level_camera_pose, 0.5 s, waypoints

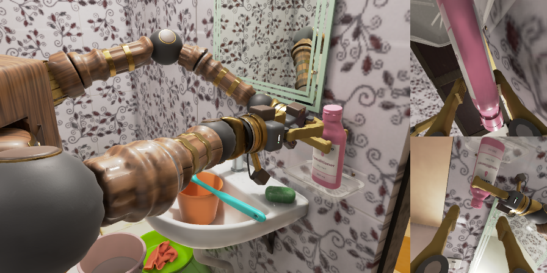R 183 192 562, 81 6 58, -58 2 81, 75. L 284 249 618, 65 15 -74, 76 -14 64, 55. Camera 1182, 0 36 93, 100 0 0
R546548390581506558442502581075 L571562405565515426576486564055

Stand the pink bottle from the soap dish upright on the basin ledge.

L567563402567513427573472562055
